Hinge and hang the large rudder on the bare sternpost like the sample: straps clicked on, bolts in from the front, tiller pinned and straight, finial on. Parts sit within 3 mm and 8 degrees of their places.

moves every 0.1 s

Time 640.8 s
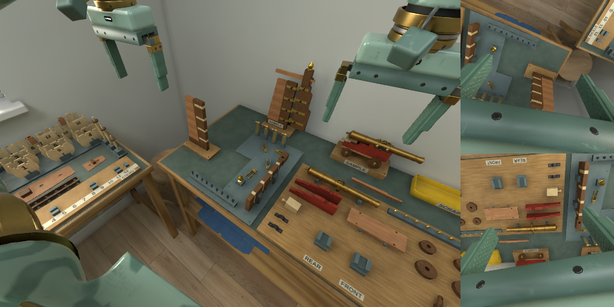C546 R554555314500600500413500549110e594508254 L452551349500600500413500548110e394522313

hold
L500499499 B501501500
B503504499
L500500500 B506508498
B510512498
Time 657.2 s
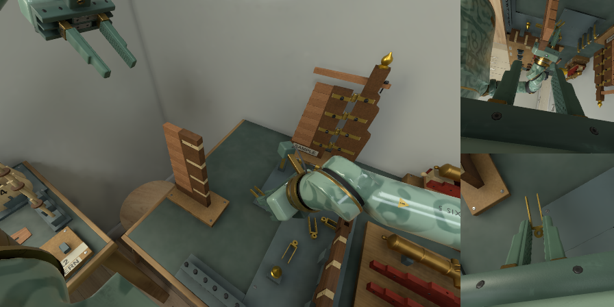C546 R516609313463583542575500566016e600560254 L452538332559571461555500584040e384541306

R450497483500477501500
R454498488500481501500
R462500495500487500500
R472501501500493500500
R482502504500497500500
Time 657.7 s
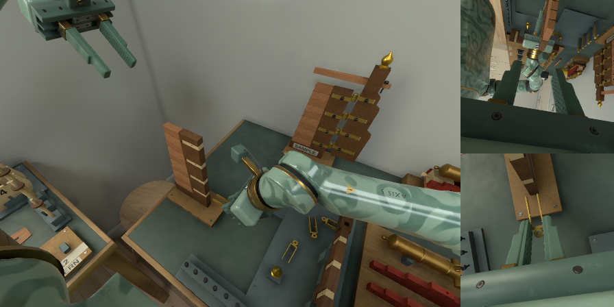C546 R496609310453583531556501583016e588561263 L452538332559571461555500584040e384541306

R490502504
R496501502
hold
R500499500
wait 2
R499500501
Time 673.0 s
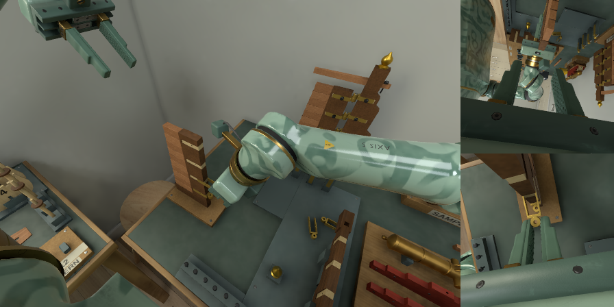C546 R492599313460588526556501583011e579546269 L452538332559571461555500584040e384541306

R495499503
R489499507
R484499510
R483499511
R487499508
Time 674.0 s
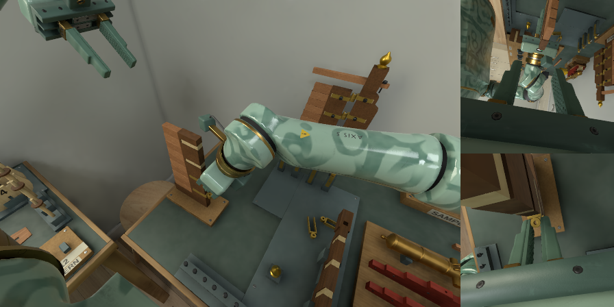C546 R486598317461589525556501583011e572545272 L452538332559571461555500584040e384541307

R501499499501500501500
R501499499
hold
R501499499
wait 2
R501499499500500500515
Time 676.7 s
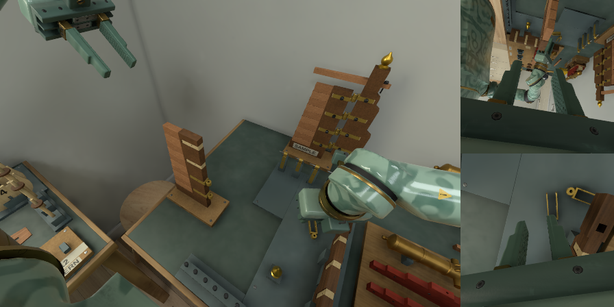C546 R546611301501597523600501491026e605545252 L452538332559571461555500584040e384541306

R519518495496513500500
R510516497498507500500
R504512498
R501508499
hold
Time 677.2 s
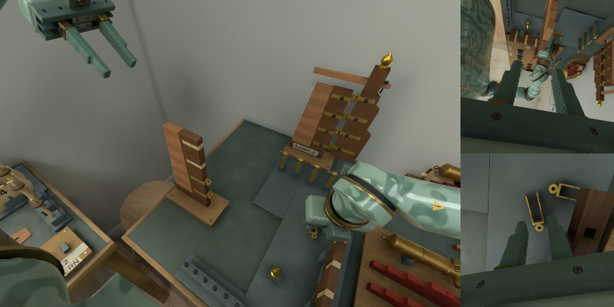C546 R550618300503598520598501482026e607549250 L452538332559571461555500584040e384541306

hold
hold
R500505500
R500511500500500499500
R499514500
R499513500
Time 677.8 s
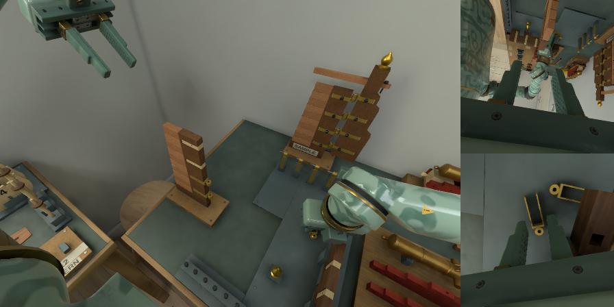C546 R550622300504598520598500482026e606551250 L452538332559571461555500584040e384541306

R500508500
R500504499
hold
hold
R500499500501500500474
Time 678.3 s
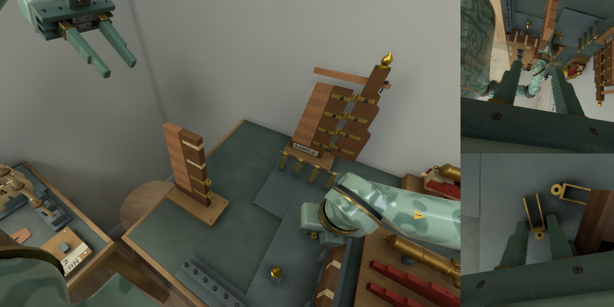C546 R550625300504598520598500482026e606553250 L452538332559571461555500584040e384541306

hold
R500499500500500500500
hold
hold
hold
R500496499
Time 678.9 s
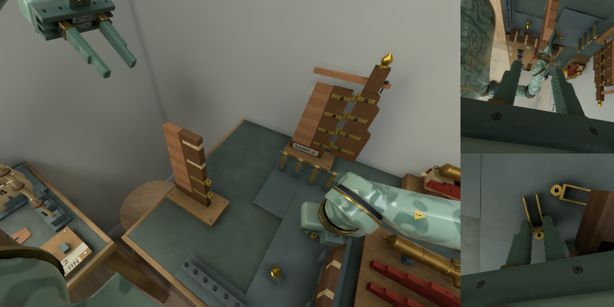C546 R550624300504598520598500482016e606553250 L452538332559571461555500584040e384541306

R500493499
R500491499
R500490500
R500488500
R498486500500499500500
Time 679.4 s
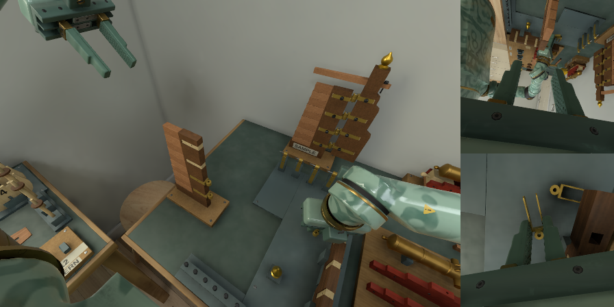C546 R550620300504598521598500482016e606550250 L452538332559571461555500584040e384541306

R493480500500495500500
R485474501500490500500
R475469504500483500500
R466468505500477500500
R458468506500472500500
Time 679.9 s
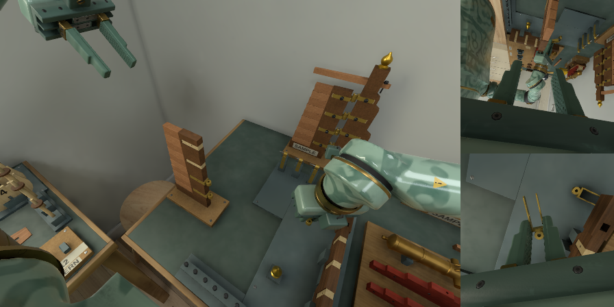C546 R542608301500598521600500500016e602542255 L452538332559571461555500584040e384541306

R454469506500470500500
R453470507500469500500
R453471507500469500500
R453471506500468501500
R454472506500469501500
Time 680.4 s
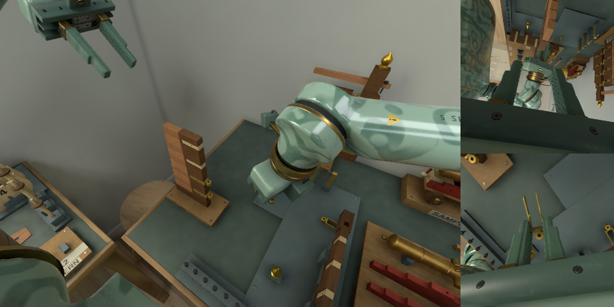C546 R518592305490598517585499553016e586532265 L452538332559571461555500584040e384541306

R457476507500473501500
R460481508500478500500
R467488509501485500500
R475494509501491501500
R484499507500496501500
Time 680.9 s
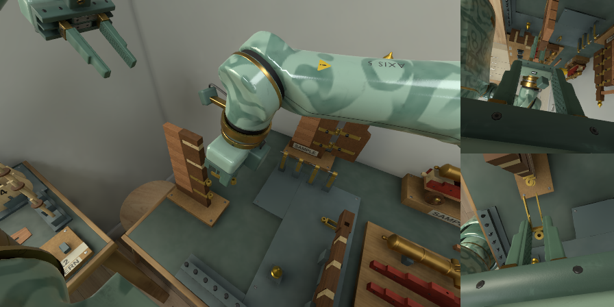C546 R496582310483598512557500582016e570527271 L452538332559571461555500584040e384541306

R491501506
R496501503
hold
hold
hold
R499499501501500500500
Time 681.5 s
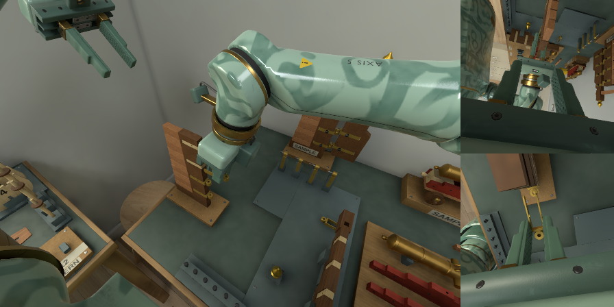C546 R494583311483598511556500583016e567528271 L452538332559571461555500584040e384541306

R497499503502499501500
R495499504
R494499504501500500500
R494499503
R495499502
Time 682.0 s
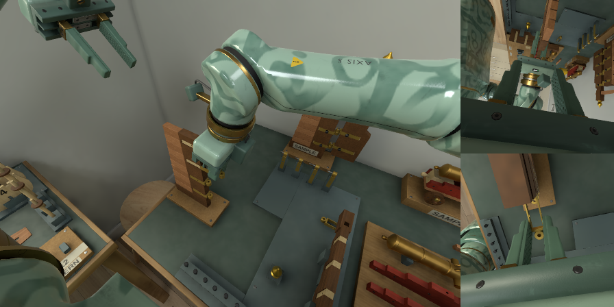C546 R491583313482598513555499583016e565528272 L452538332559571461555500584040e384541306

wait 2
R500500500
hold
R499499500
R497499502
R494499504
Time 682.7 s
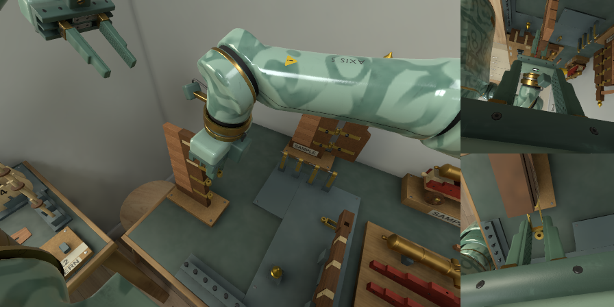C546 R490583314482598513555499583016e563528272 L452538332559571461555500584040e384541306

R493500504
R494500504501500500510
R497499502500500500507
R500499499500500501500
R504501496
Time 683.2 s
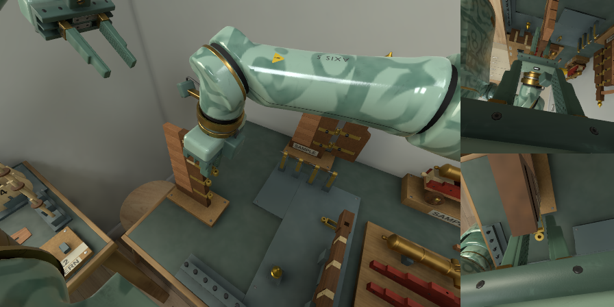C546 R488583316482597513555499583023e561528273 L452538332559571461555500584040e384541306

R508503494501500502500
R510503493501500503500
R509503493501500503500
hold
R502501498
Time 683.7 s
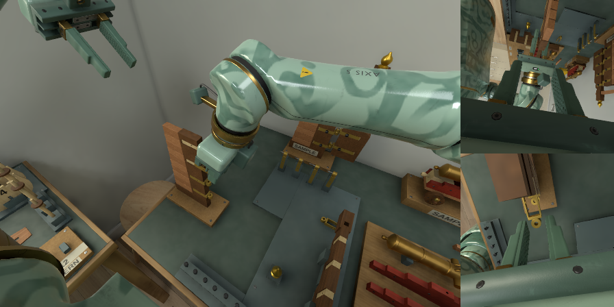C546 R492584313478596515555500583023e568530272 L452538332559571461555500584040e384541306

hold
R500500500500500500477
R500499500
hold
hold
R497499501
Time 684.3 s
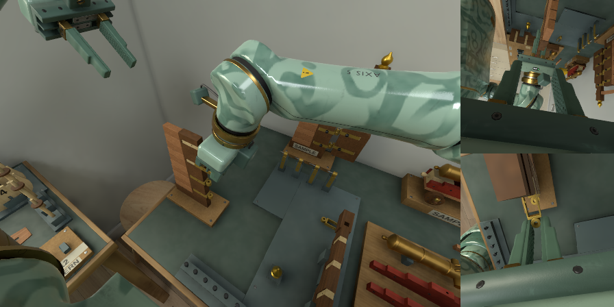C546 R492584313478596515555500583011e568530272 L452538332559571461555500584040e384541306

R492499505
R487499509
R484499510
R486499509
R491499506
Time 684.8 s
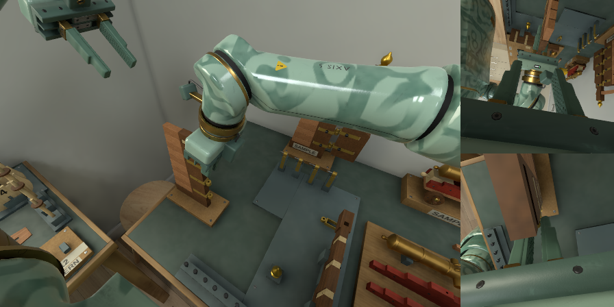C546 R487584316479597513556500583011e560530273 L452538332559571461555500584040e384541307

R492499506
hold
hold
hold
R497500503
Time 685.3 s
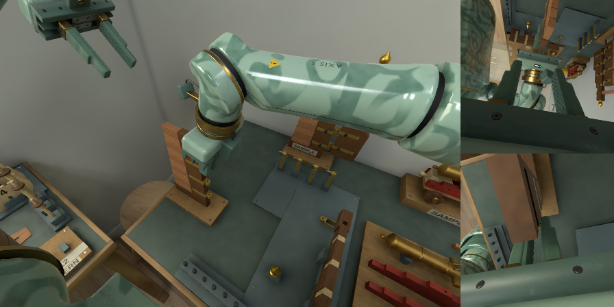C546 R486584317480597513556500583011e559530274 L452538332559571461555500584040e383541307

R500499500
R501499499
R501499499
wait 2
R501499499500500500515
hold
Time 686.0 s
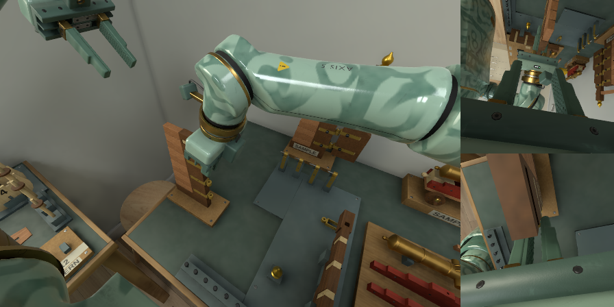C546 R487584316478597514555500583011e562530273 L452538332559571461555500584040e384541306

hold
hold
hold
hold
R503500497
R507500494
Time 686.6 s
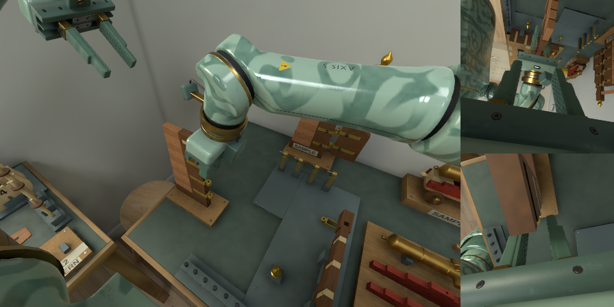C546 R488584316478597514555500583026e563530273 L452538332559571461555500584040e384541306

R511500492
R513499492
R520501492498500498500
R530505492497500496500
R541511491495500493500
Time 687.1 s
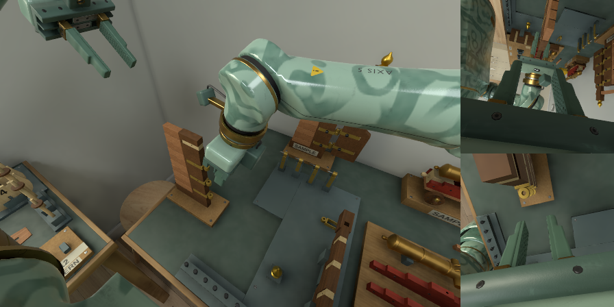C546 R497585312481597513555500583026e571529271 L452538332559571461555500584040e384541306

R550517492493501489500
R554521494492501487500
R556522495491501487500
R557522496491500487500
R557523496491500486500
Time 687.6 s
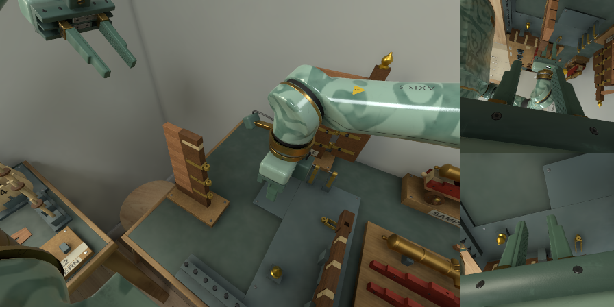C546 R525595309501600499556500583026e581528267 L452538332559571461555500584040e384541306

R556523496491501486500
R556522496491501486500e505504499
R554522496492500486500
R549524497492500488500
R539524498494501490500
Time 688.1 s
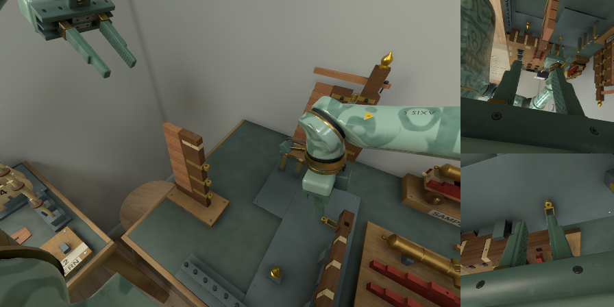C546 R553608307524596483557500582026e584529265 L452538332559571461555500584040e384541306

R526524498496501493500
R515520498498500496500
R506515499
R501509500
hold
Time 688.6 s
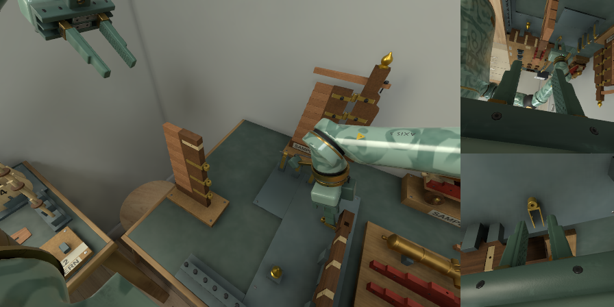C546 R561617306530593479558500582026e584535266 L452538332559571461555500584040e384541306

hold
hold
R499505499500501500500
R499511498
R499514498499501500500
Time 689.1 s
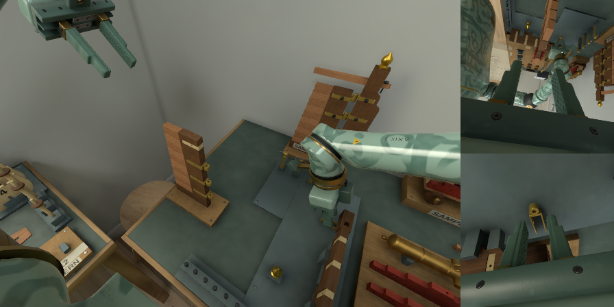C546 R561621306530593478558500581026e584536267 L452538332559571461555500584040e384541306

R500513499
R500509499
R500504500
hold
hold
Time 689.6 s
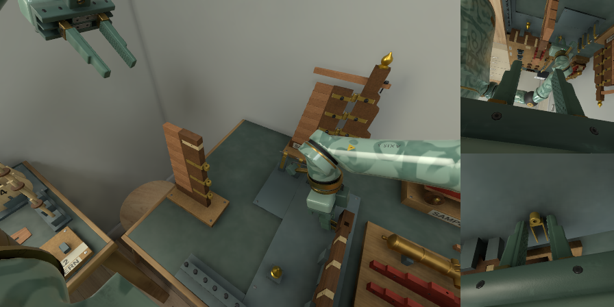C546 R561624306530593478559500581026e583539267 L452538332559571461555500584040e384541306

R500499499500500500474
hold
hold
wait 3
R498493501
R496488503
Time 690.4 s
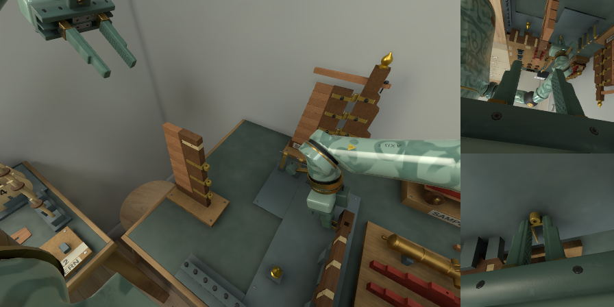C546 R561623306530593478559501581016e583539267 L452538332559571461555500584040e384541306

R489489508
R482494512
R479497513
R482497512
R489493507
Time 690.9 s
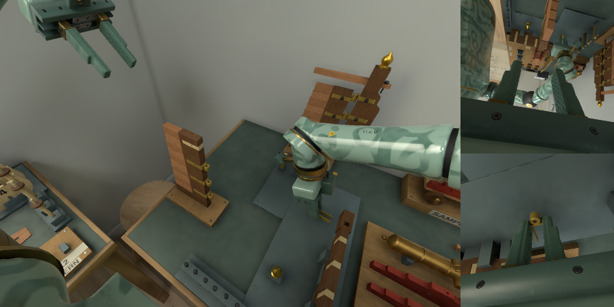C546 R553620312530593477559501581016e574538271 L452538332559571461555500584040e384541306

R495487503501502500500
R495481500501506500500
R492478499500511500500
R488477498500518499500
R485478496500524500500
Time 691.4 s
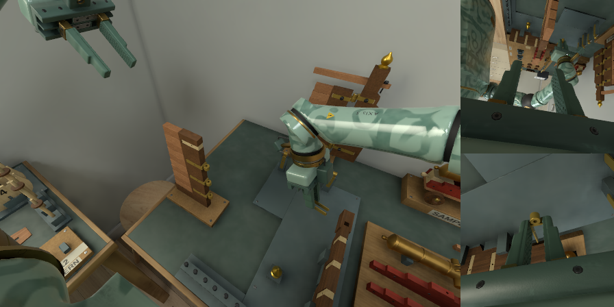C546 R548611312527593474571500571016e572534271 L452538332559571461555500584040e384541306

R482480495500528500500
R481482494500531500500
R480484494500532500500
R481484495500533500500
R481484496500532500500
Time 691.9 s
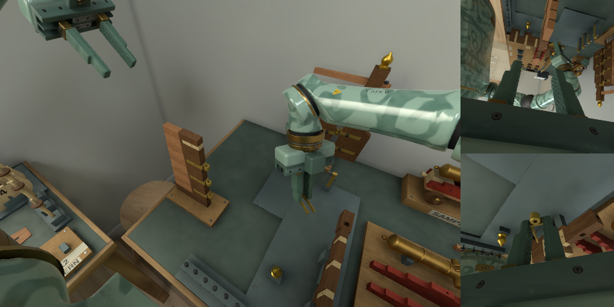C546 R539601310509593464597500522016e572532271 L452538332559571461555500584040e384541306

R481483496500532500500
R480483496500532500500
R480484496500532500500
R480484496500532500500e514508496
R480484497500532501500e515508495
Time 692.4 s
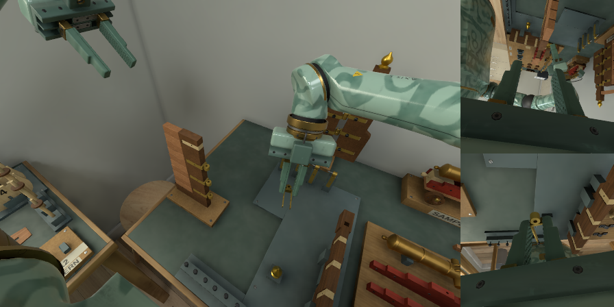C546 R528593308488593465594500465016e577534269 L452538332559571461555500584040e384541306

R481484498500533501500
R481483498500533500500
R481483498500533500500
R481483498500532500500
R481484498499532500500
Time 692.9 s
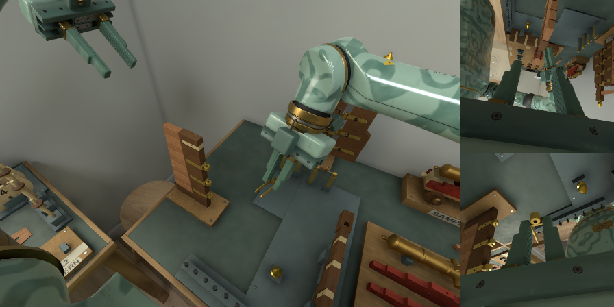C546 R518584308470593479558500419016e584536267 L452538332559571461555500584040e384541306

R482484499500533500500
R482484499500533501500
R483483499500532501500
R483483499500532500500
R483483499500533500500
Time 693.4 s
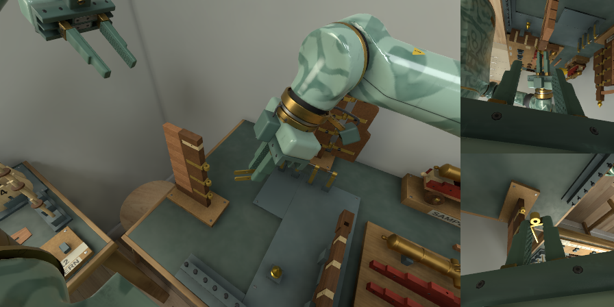C546 R509576307463593499503500400016e586536265 L452538332559571461555500584040e384541306

R483483499500533500500
R483484500500532500500
R483487502500528501500
R482491503500523501500
R482495506500516500500
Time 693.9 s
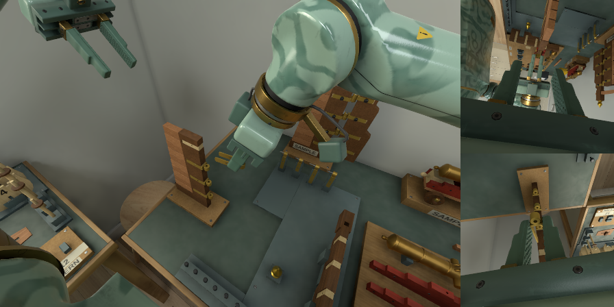C546 R500569308467593518452500412016e581532267 L452538332559571461555500584040e384541306

R483498507500510500500
R487500507
R491501505
R496501502500500500500
hold
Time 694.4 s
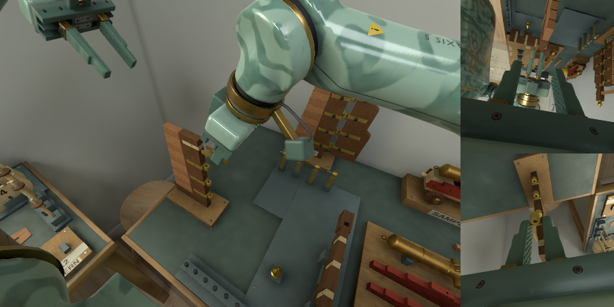C546 R494569311469593521445500417016e575531270 L452538332559571461555500584040e384541306

hold
R499499501
R497499502500501499500
R495499503
R494499504
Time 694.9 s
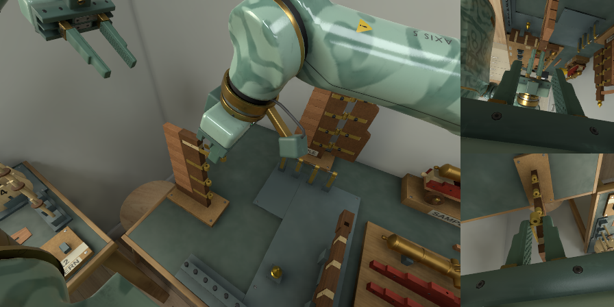C546 R492569313470593521444500417016e573530270 L452538332559571461555500584040e384541306

R495499504
R496499502
R497499501
hold
hold
hold
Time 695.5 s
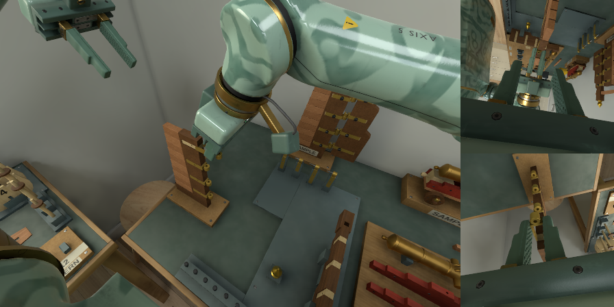C546 R491568314470593521444500417016e571530271 L452538332559571461555500584040e384541306

R497500502
R493500504
R493499504
R495499503500500500510
R497499501500500500507
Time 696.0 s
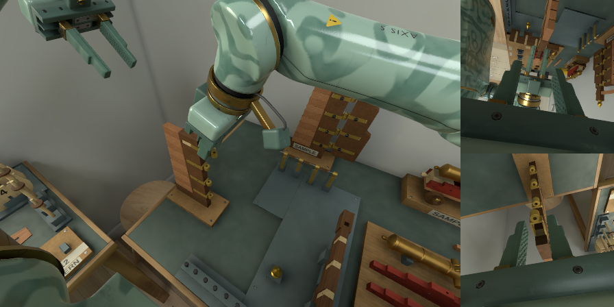C546 R488568315470593521444500417026e568530272 L452538332559571461555500584040e384541306

hold
hold
R501500499
R504502497501500502500
R507504495502500503500
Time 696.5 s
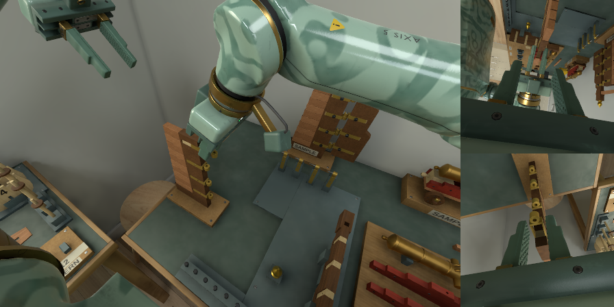C546 R489569315468592521444500417023e569530272 L452538332559571461555500584040e384541306

R509505494503500504500
R509505494502500504500
R506503496501500502500
R502501498
hold
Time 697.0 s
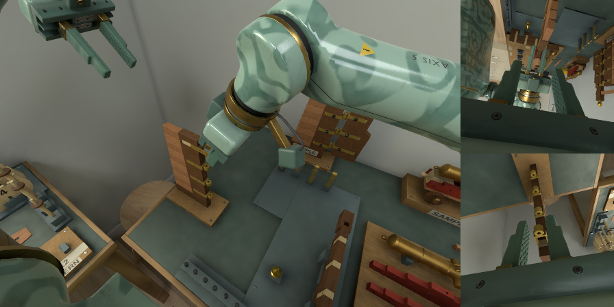C546 R492571313465591524444500417023e575534270 L452538332559571461555500584040e384541306

R499500499500500500477
hold
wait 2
R499499500
R495499503
R489498507
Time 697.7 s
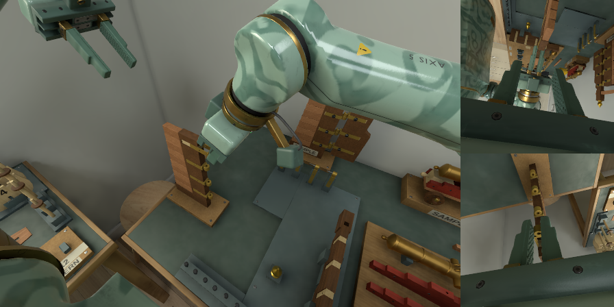C546 R491571314465591524444500417011e574534271 L452538332559571461555500584040e384541306

R485499510
R484499510
R489499507
R491499506
hold
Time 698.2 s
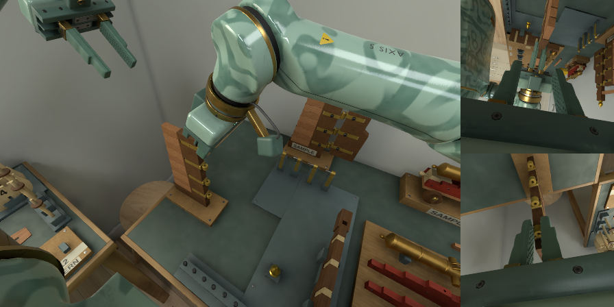C546 R486571317466591523444500417011e567533273 L452538332559571461555500584040e383541307

hold
hold
R492500505
R493500505
R496500502
R500499500
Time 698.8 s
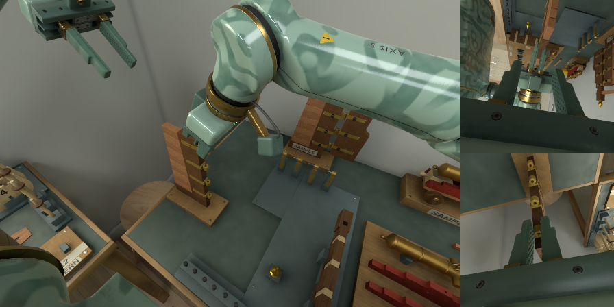C546 R486571317466591523444500417011e568533272 L452538332559571461555500584040e383541307

R501499499
R501499499
hold
hold
R501499499500500500515
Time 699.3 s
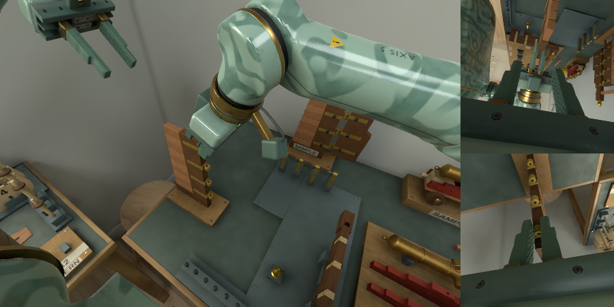C546 R487570316465591524444500417011e570534272 L452538332559571461555500584040e384541306

hold
hold
hold
R502500497
R507500494
